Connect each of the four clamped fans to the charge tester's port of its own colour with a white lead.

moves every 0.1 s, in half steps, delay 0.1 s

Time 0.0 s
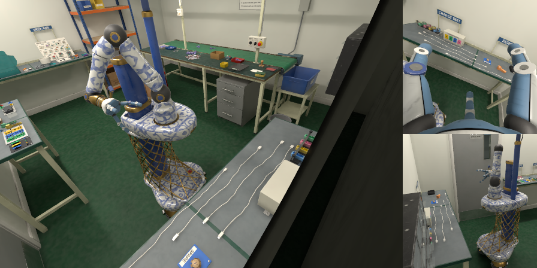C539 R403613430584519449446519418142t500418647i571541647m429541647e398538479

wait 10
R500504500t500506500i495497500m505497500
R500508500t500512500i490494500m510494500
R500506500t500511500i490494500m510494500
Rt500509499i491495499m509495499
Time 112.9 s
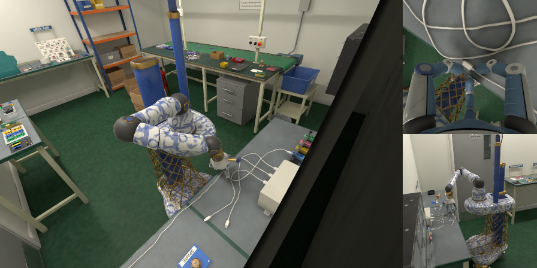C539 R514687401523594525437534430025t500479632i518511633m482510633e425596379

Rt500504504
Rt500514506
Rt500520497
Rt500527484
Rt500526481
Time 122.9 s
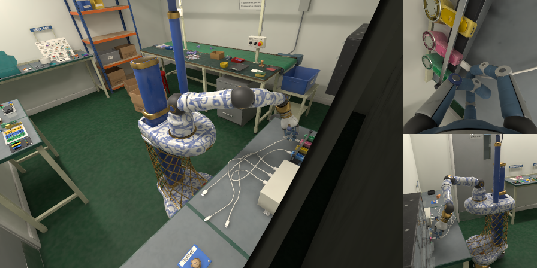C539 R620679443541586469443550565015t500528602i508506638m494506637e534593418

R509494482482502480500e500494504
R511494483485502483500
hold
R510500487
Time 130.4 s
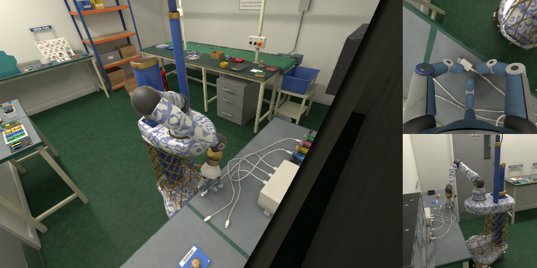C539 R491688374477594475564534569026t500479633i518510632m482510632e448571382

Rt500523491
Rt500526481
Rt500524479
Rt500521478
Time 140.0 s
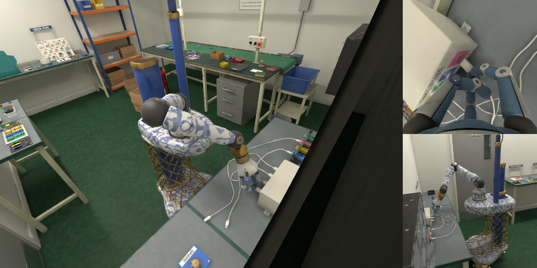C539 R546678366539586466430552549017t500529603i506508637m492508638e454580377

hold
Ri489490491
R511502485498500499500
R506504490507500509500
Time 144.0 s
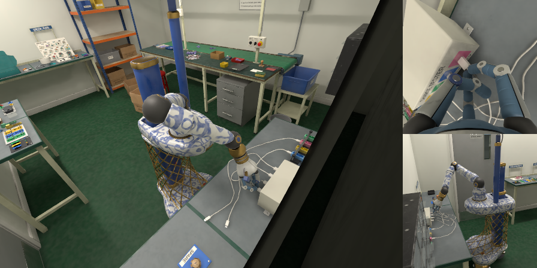C539 R546679366542583464431556547013t500529603i508501636m494499637e456578377

R519496480490500492500
R519498480492500492500t500500501
R520498478494502493500
hold
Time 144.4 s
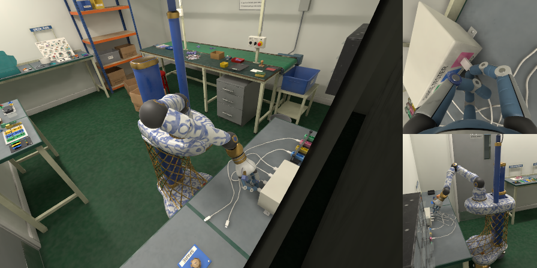C539 R547678366547578460435562544014t500529602i507505637m493504638e453582376

hold
R519500480
hold
R518500482
R512502487
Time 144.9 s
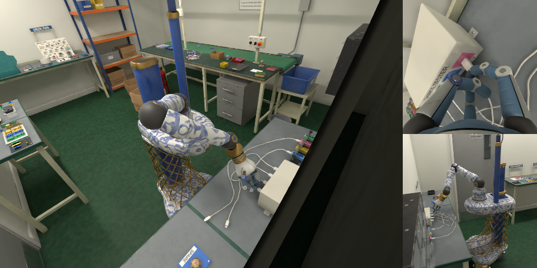C539 R547678366548578459435563544015t500529603i507506637m493505638e453582376

R502506496
R494506504
R489506511
R492502510i489492491m511495493
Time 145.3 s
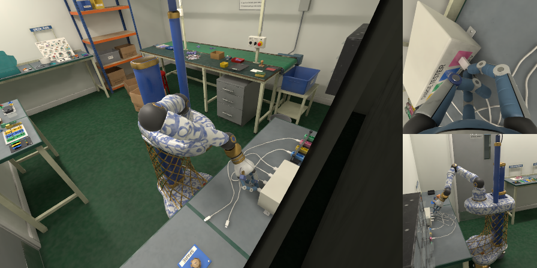C539 R546679367548577458436563543014t500529603i508497636m494496637e451584375

Ri488496491
Ri488497492
Ri488496491m510498494
Rt500500499i508504505m491504507
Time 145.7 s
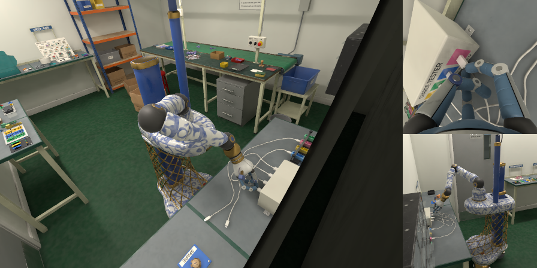C539 R545679367548577458436564543015t500529603i508495636m494494636e451584375

Ri512507502m487507504
Ri510506499m489507501
Ri513512504m488511503
Ri510512508m489513506
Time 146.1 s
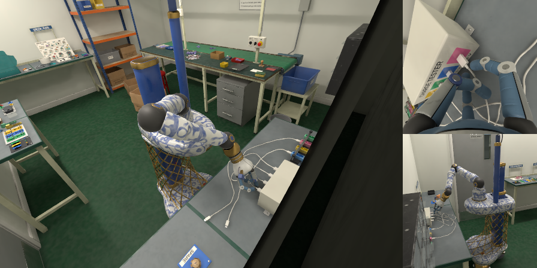C539 R545679368548577458436564543028t500529602i519502637m482502640e451584375

Ri503509506m493510506
Ri500505505m498506504
hold
Ri499502502
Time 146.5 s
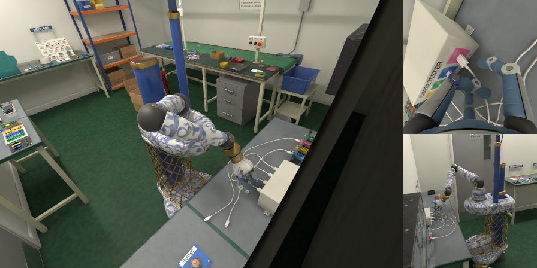C539 R545679368548577458436564543039t500529602i524512645m476512646e451584375

hold
Rm501500500
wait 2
R484480507500512500500t500477521i510506494m490506493e493490506
R469460511500526500500t500450531i506503487m495504487
R458456507499536497500t500455525i503502488m497502488
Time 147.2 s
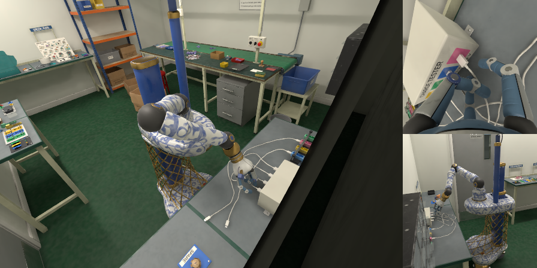C539 R544678368547577457437564545037t500524608i524514645m475514645e450583376

R453466498495538496500i496497492m504498492
R453474489494540493500i492495497m508496497
R454482485493540495500i495497499m505497499
R456488482493540495500i495497500m504497500
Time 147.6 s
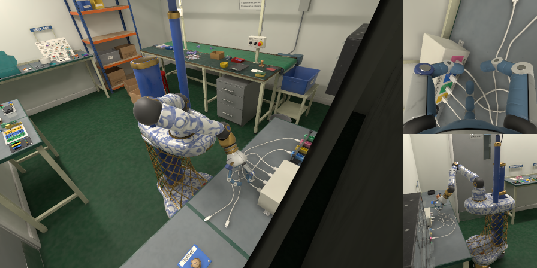C539 R534670368536574444454567558035t500479633i524514633m476514633e448578378

R458492481493540497500t500502499i498499499m502499499e509508493
R461494480493540497500t500509495i489494493m511494493
R463496478494540498500t500500499i498499499m502499499
R464498477498540499500t500506496i489494494m511494494
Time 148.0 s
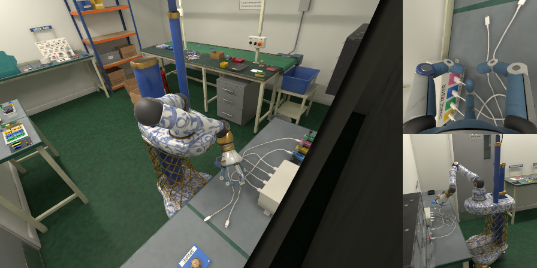C539 R525668363521570432474571566024t500482631i518510631m482510631e449579378

R464498477500540500500t500495503i504502504m497502504
R464500477504540500500
R466502477506540500500m494503504e500512494
R467502475509540499500
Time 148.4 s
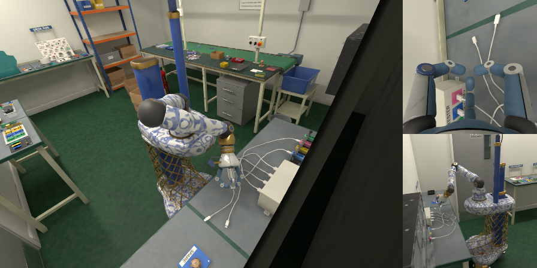C539 R516667358499571430497570571023t500480632i517510632m484510632e451581377

R468502474512538498500
R467504475512536496500
R467506475515536495500
R469510476515536495500
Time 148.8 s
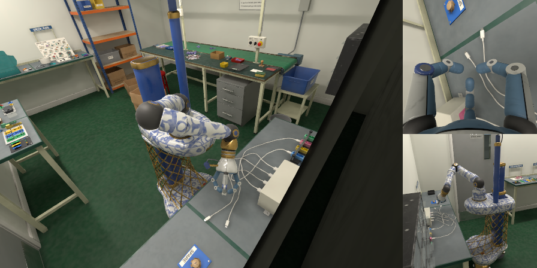C539 R509668353484576437516565574026t500479633i518510633m482510633e449582376

R469512476516536493500e474520496
R469516476516534492500e467526495
R469518476517534490500
R472524478518534488500
